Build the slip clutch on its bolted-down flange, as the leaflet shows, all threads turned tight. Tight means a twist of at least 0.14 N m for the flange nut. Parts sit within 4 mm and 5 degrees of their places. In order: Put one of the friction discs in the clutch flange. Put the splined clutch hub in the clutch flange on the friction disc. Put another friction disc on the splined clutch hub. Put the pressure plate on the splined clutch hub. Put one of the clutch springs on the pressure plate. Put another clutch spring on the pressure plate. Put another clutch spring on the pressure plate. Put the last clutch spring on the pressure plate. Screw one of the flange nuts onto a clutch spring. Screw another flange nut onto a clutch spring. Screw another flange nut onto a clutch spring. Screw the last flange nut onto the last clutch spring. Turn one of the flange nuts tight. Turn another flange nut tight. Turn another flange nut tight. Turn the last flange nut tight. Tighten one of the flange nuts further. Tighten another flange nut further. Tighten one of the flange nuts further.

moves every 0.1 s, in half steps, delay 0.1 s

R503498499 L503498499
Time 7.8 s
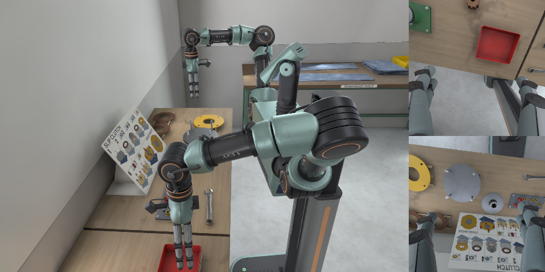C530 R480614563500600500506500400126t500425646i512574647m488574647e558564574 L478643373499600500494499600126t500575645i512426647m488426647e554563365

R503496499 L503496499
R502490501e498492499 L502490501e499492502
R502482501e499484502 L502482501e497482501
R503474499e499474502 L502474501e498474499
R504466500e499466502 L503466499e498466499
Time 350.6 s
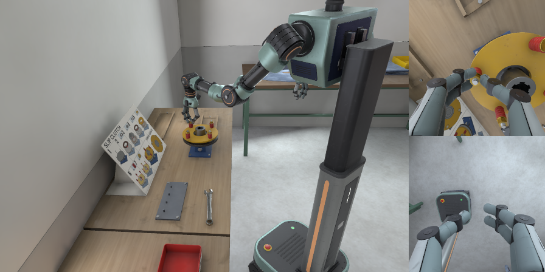C530 R631662642500600500580500561022t500480645i512519646m488519647e690623591 L471673599495600503578506438007t500512645i512491646m488486646e525612536

L499498497500534500500t500470481i500522489
L499498497500536500500
L497498496500536500500
L497498496498534499500
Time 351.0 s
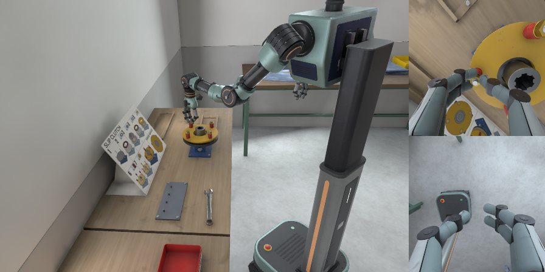C530 R632662642500600500580500561022t500480645i512519646m488519647e690623591 L471673599496600505562506422005t500512644i512493645m488486646e525613535

L497498496498532499500
L497498496500532500500
L495498497500530500500
L496498500500526500500t500473483i500507495m500527486
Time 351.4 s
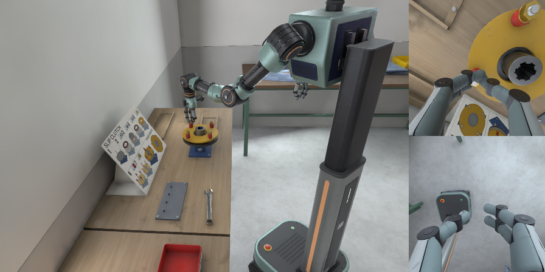C530 R632662642500600500580500561022t500480645i512519646m488519647e690623591 L471673598498600505541506409000t500510644i512506639m488485646e525613535

L495498502500516500500
hold
hold
hold
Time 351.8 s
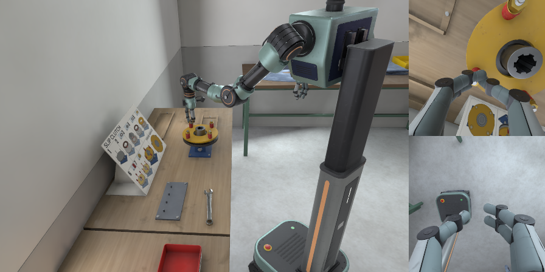C530 R632662642500600500580500561022t500480645i512519646m488519647e690624591 L471673598498600505530506405000t500510644i512506639m488486646e524612535

hold
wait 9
Lt500473484m500528485
hold
hold
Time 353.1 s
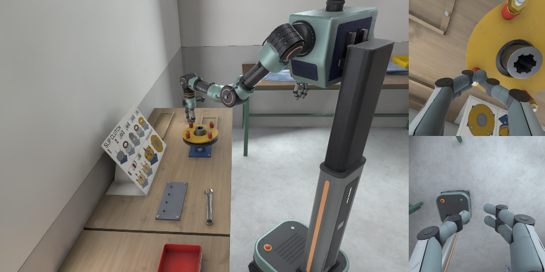C530 R632662642500600500580500561022t500480645i512519646m488519647e690624591 L471673598498600505530506405000t500510644i512506639m488486646e524612535

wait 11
L496498503500502500500t500485493i500504498m500517493
Lt500499500i500501500m500502500
Lt500501500i500499500m500499500
L497498501t500502499i500497500m500497500
L498492499t500502499i500495500m500496500
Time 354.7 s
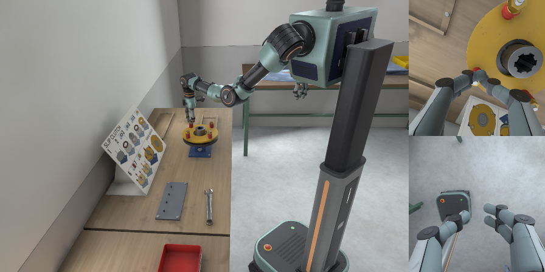C530 R632662642500600500580500561022t500480645i512519646m488519647e690624591 L471672598498600505529506404000t500513645i512506640m488485646e524612535

L498484499500498500500t500506500i500486503m500492500
L499478497t500516500i500474505m500487500
L502478496t500517501i500474506m500491500
L504480497t500509501i500480504
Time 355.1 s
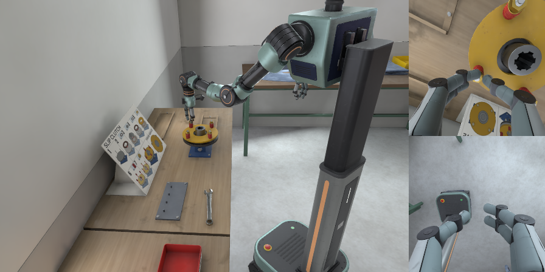C530 R631662642500600500580500561022t500480645i512519646m488519647e690623591 L470670599498600505530506405018t500520645i512494642m488477646e524612535

L501480498
Li500494501
Lt500499500
hold
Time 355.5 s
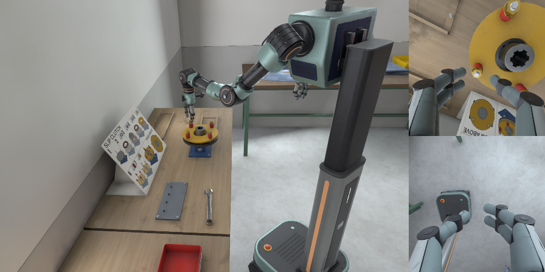C530 R631662642500600500580500561022t500480645i512519646m488519647e690623591 L470666598498600505530505405039t500530645i512474646m488472646e524612535

hold
L504500497500486500500t500496500i500503500m500504500
L504504497502472501500t500495500i500504500
L504512497503466499500t500495500m500504500
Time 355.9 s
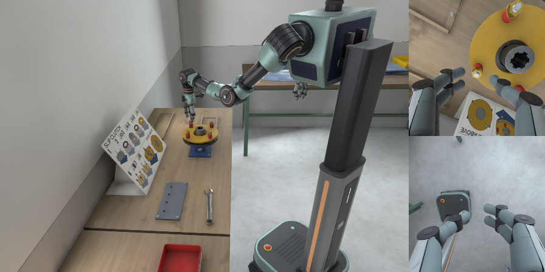C530 R631662642500600500580500561022t500480645i512519646m488519647e690623591 L470667598498600505536505407036t500527645i512474646m488474646e524612535

L502520496503468499500t500496499i500503500m500503500
L500524496500478500500t500487496i500510498m500510498
L501522498t500496499i500502500m500502500
L501512498t500503501i500499500m500499500
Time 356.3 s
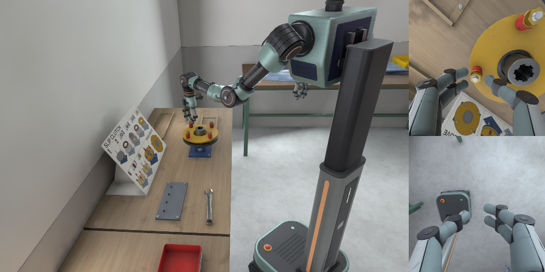C530 R631662642500600500580500561022t500480645i512519646m488519647e690623591 L471672598497600505553506416020t500518643i512481645m488481646e525613534

Li500496501m500496501
hold
hold
L503498499500492500500t500497500i500503500m500503500
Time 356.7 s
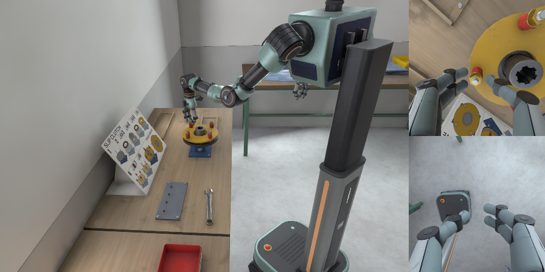C530 R631662642500600500580500561022t500480645i512519646m488519647e690623591 L471673598497600505553506416028t500523645i512478646m488478646e525613535

L502498501500484500500t500496500i500504500m500504500
L502498501500488500500t500496500m500504500
Lt500496500i500504500m500504500
Lt500496500i500504500m500504500
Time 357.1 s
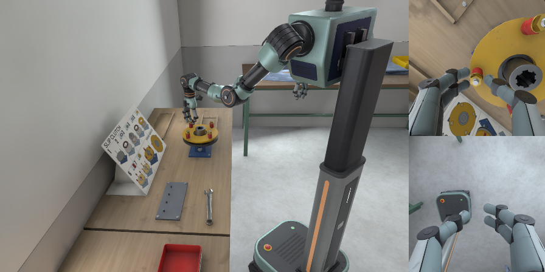C530 R631662642500600500580500561022t500480645i512519646m488519647e690623591 L471673599497600505559506420021t500520645i512481646m488481646e525613535

Lt500496500i500504500m500504500
Lt500496500i500504500m500504500
Lt500496500i500504500m500505500
Lt500501500i500504500m500499500
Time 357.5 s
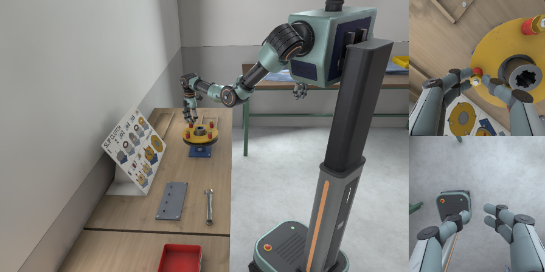C530 R631662642500600500580500561022t500480645i512519646m488519647e690623591 L471673599497600505559506420013t500516645i512486646m488485647e525613535

Li500504500m500499500
Li500504500
Li500504500
Li500505500
Li500505500
Lt500502500i500491500m500498500
L500498496i500488499
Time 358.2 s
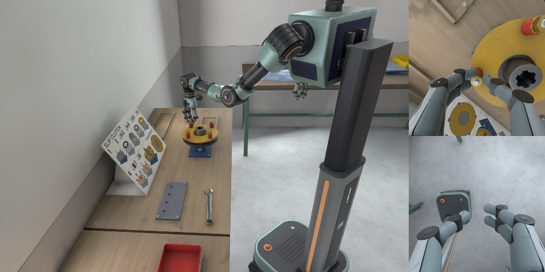C530 R631662642500600500580500561022t500480645i512519646m488519647e690623591 L471673599497600505559506420012t500517645i512492647m488484647e525612535

L500498496500498500500i500487499
L499498497i500494500
L499498497500502500500i500499500
Li500502500
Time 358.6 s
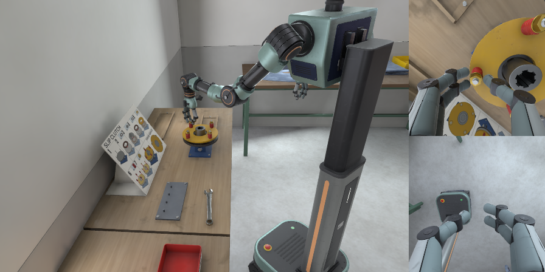C530 R631662642500600500580500561022t500480645i512519646m488519647e690623591 L471673598497600505560506420021t500519645i512480646m488482647e525613535

hold
hold
L501498498502498501500t500495500i500504500m500506499
hold
Lt500495500i500504500
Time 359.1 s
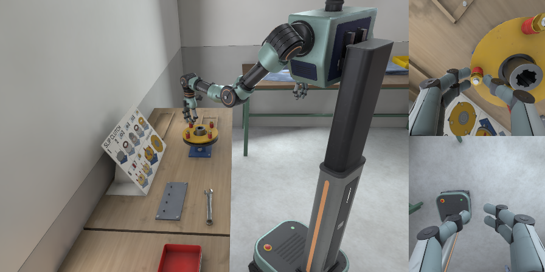C530 R631662642500600500580500561022t500480645i512519646m488519647e690623591 L470673598497600505560506420016t500517645i512483646m488484647e525613535

L502498496500502500500t500501500i500504500m500505500
Li500504500m500499500
Li500504501
Li500504501
Lt500496499i500501499m500503499
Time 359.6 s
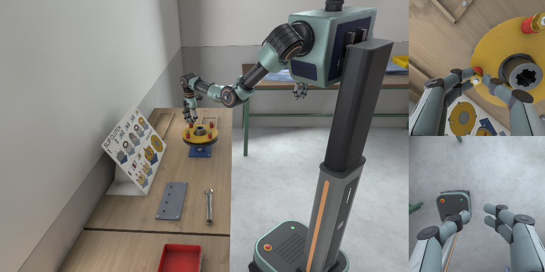C530 R631662642500600500580500561022t500480645i512519646m488519647e690623591 L470673598497600505559506420013t500517646i512488647m488486647e525613535

Lt500493498i500502498m500506499
Li500502498
Li500504498m500506498
Lt500495498m500506498
Lt500494498i500505499m500507498
hold
Li500504499
Lt500492497i500505498m500508497
L501500498500502500500t500491496m500509496
L501500498500506500500t500490496i500507497m500510496
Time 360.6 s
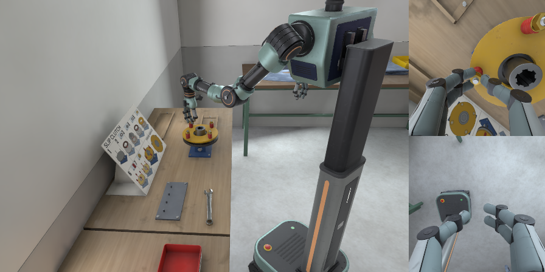C530 R631662642500600500580500561022t500480645i512519646m488519647e690623591 L470672598497600505559506419008t500514645i512490646m488488647e525613535

L501500498500514500500t500489496m500511496
L501500498500520500500t500488495i500508497
L501500498500522500500m500511496
L501500498500522500500t500487494i500509496m500512495
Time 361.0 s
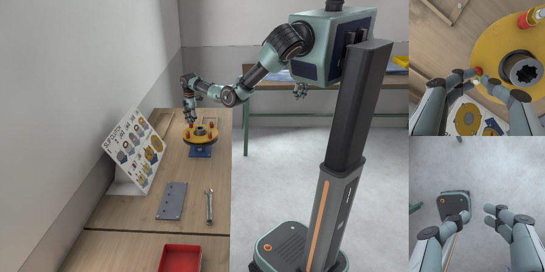C530 R631662642500600500580500561022t500480645i512519646m488519647e690623591 L470672598497600506550506414007t500513645i512490646m488489646e525613535

L501500498500522500500t500486494i500510496
L501500498500518500500t500485494m500513495
Lt500484493i500511495m500513494
L503500499500504500500
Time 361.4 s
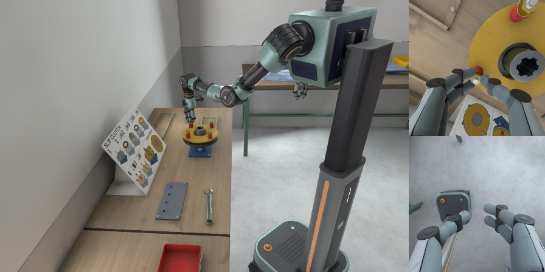C530 R631662642500600500580500561022t500480645i512519646m488519647e690623591 L470672598498600506538507408007t500513645i512490646m488489646e524612535

Lt500483492i500513495m500514494
Lt500482491i500514494m500515493
hold
L501500498501504498500t500481490m500516492
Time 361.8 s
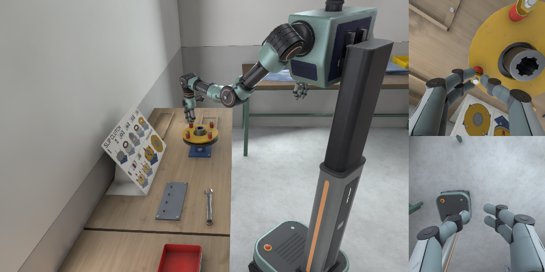C530 R631662642500600500580500561022t500480645i512519646m488519647e690623591 L470672598498600506538507408006t500513645i512490646m488489646e524613534

L501500498501514498500t500480490i500515493m500517492
L501500498498520499500
L501500498498522499500t500479489i500517492m500518491
L501500498500518500500
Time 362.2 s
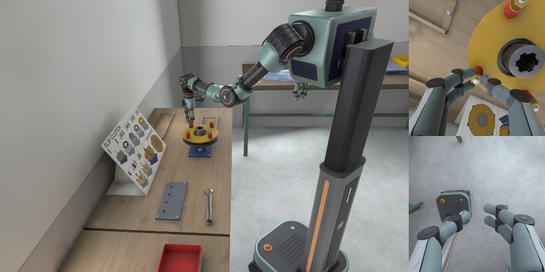C530 R631662642500600500580500561022t500480645i512519646m488519647e690623591 L470672598499600506529506404006t500513645i512489646m488490646e524612534

Lt500477488i500519491m500519490
hold
Lt500476487i500520491m500520490
hold
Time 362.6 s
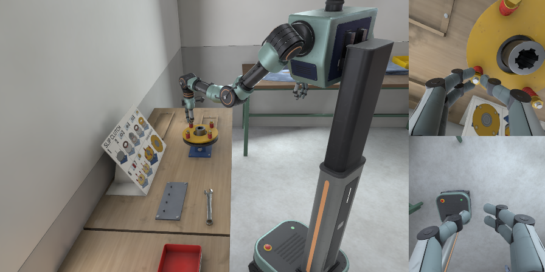C530 R631662642500600500580500561022t500480645i512519646m488519647e690623591 L470672598499600507524507403006t500513645i512489646m488490646e524612534

L503500499498506499500t500475486i500521490m500521489
L501500498498514499500t500474485m500522488
L501500498500518500500t500473485i500522489
L501500498500512500500
